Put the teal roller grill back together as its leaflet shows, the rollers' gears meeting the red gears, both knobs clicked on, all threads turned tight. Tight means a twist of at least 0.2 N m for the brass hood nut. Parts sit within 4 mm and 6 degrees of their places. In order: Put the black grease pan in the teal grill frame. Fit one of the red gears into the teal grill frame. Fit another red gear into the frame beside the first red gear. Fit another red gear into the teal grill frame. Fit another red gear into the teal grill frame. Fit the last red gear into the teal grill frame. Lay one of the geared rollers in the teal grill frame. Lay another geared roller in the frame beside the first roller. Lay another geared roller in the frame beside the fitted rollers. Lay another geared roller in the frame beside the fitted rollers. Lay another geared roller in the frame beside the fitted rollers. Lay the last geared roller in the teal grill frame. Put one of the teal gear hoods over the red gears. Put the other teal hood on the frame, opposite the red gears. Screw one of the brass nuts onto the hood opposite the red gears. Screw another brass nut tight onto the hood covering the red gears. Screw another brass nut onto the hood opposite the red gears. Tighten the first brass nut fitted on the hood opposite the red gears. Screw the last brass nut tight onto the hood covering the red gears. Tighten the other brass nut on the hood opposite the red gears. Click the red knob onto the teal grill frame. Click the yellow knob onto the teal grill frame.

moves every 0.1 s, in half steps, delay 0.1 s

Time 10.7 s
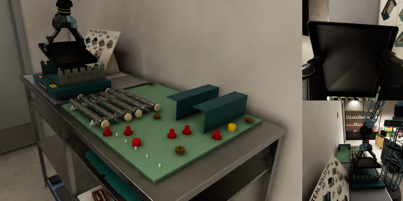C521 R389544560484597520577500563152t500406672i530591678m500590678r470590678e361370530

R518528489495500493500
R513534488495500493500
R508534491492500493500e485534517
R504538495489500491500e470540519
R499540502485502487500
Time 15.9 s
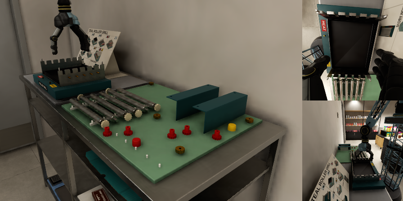C521 R397543554501600500577499563134t500420676i530577678m500578678r470578678e345372536

hold
hold
hold
hold
hold
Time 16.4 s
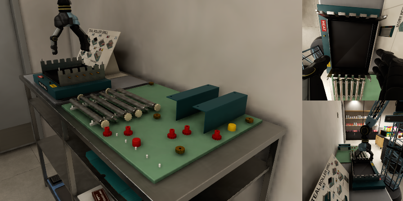C521 R397543555501600500577499563134t500420676i530577678m500578678r470578678e345371536

Ri500501500
Rt500498500i500507499m500502500r500507499
Rt500494501i500517496m500506501r500517496
Rt500491501i500534488m500509500r500534488
Rt500492501i500534485m500510500r500534485
Rt500494500i500525486r500526486
Rt500496499i500513491
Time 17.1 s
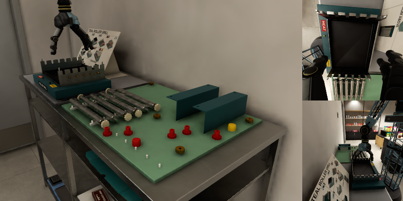C521 R397543555501600500577499563152t500411677i530613666m500589678r470613666e345371536

Rt500497499i500509493r500509493
hold
Rt500501500m500498500
R501496498t500506500m500495500
R501490496t500509500m500492500
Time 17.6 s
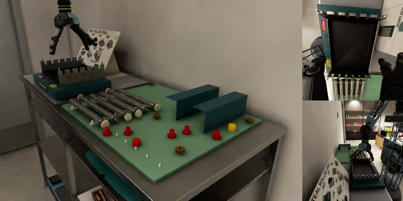C521 R397543554501600500577499563152t500410676i530624657m500588678r470625657e345371536

R510478482t500510500m500490500
R522472463t500510500m500490500
R544480432498500499500t500509500m500490500
R561498407496500499500t500507499m500490499
R571514389496500499500t500506499m500490499
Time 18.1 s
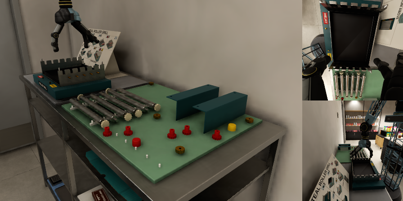C521 R405538542502600499577499563125t500424676i530624657m500572679r470625657e354365534

R572522385496500499500t500506500m500490500
R573526381494500498500t500507500m500490500
R572526379494500498500t500508500m500489500
R570526381495500496500t500508500m500488500e561544509
R572528382494500495500t500509500m500488500e545560516
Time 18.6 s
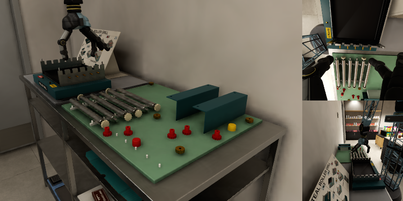C521 R424545512504600496577499563100t500433676i530624657m500556678r470625657e377370534

R572526382494500495500t500509500m500488500e538568517
R573526383493500496500t500509500m500488500e548574513
R573526383493500496500t500509500m500488500e550576510
R573526383494500495500t500509500m500488500e558580503
R572526382494500495500t500509500m500490500e562582499
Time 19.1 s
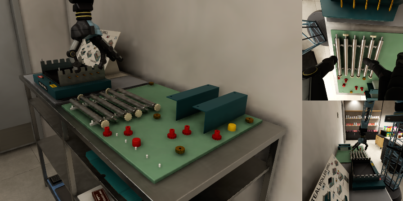C521 R443552482508599491577500564070t500445676i530624657m500539678r470625657e390389537

R572526382494500495500t500509500m500495500e569584491
R573526383495500496500t500510500m500497500e571588486
R573526383495500496500t500512500m500498500e574584480
R573526383494500495500t500512500e577584470
R573526383494500495500t500502499m500495499e583578461
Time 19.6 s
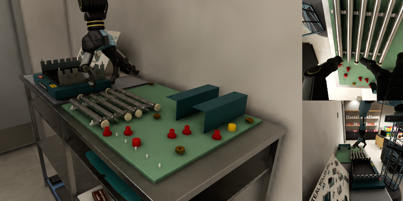C521 R462559451511598486577500564049t500459676i530624657m500532678r470625657e410411532

R572526382495500496500t500509498i500496503m500484496r500497502e584578454
R571526386495500496500t500503500i500500499m500501500r500499500e580574448
R563532395t500504500i500501499r500501499e575570446
R555536410498500496500t500502501m500509502e565564448
R539542438498500496500e543558460
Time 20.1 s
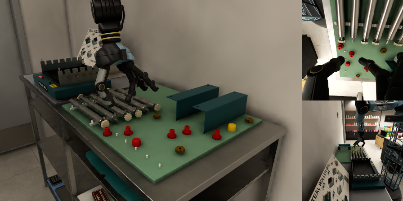C521 R479566423513598483577501564043t500465676i530624657m500531678r470625657e431429518

R522544466e521548476
R508530488e505534488
R501516496
hold
hold
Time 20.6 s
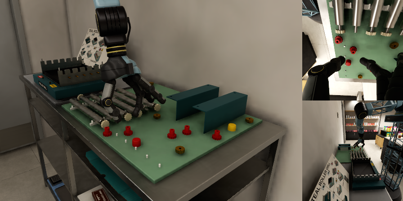C521 R482573419514597483577500564042t500466676i530625657m500532678r470625657e434436514

hold
hold
Re523470486
Re550440464
Re564418452
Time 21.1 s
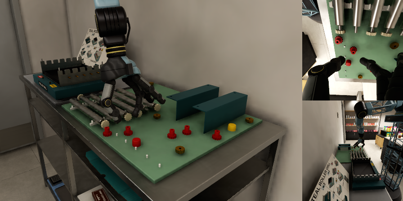C521 R482573419514597483577500564042t500466676i530625657m500532678r470625657e438430511

Re563424444
Re557428444
Re554436438
Re551440436
Re548446433
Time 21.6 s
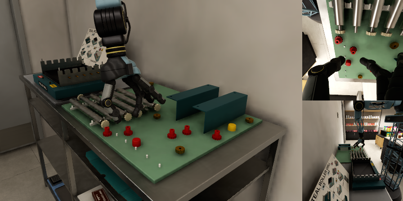C521 R483573419515597483577500564043t500466676i530625657m500532678r470625657e452413497

Re543450436
Re537458440
Re534460440
Re529466446
Re528472444
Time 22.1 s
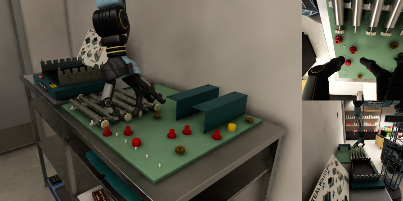C521 R482573419514597482577500564043t500466676i530625657m500532678r470625657e461403482

Re524474449
Re521478452
Re520478453
Re518480455
Re515486462
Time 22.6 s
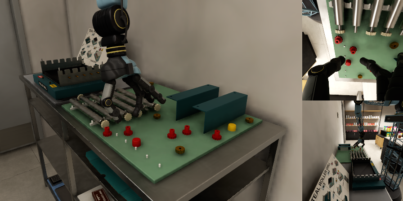C521 R483573419514597482577500564043t500466676i530625657m500532678r470625657e466397471

Re513488464
Re512488465
Re513488461
Re512490462
Re509490468
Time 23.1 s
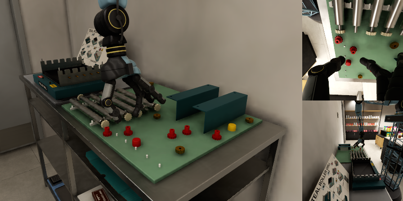C521 R483573419514597482577500564043t500466676i530625657m500532678r470625657e470394462

R499500502e509492468
Re509492468
Re508492470
Re508494467
Re508494467
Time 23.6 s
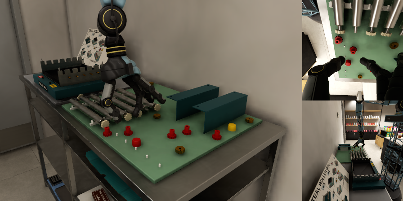C521 R482573419514597482577500564043t500466676i530625657m500532678r470625657e472392454

Re508494467
hold
hold
hold
R500502500t500504500m500497500
